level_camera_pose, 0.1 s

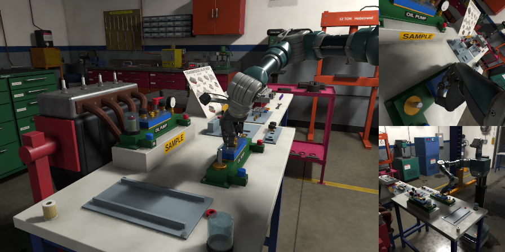R 119 307 815, 1 100 -1, -10 1 100, 9, tips 18 29 107, 18 62 108, 7 44 65, -10 41 57, -22 42 52. Base. Camera 392, 0 28 96, 100 1 0
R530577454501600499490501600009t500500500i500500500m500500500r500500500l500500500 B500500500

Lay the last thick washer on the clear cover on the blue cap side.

R530579454501600499490501600000t499502498i501494497r499501500l501499501
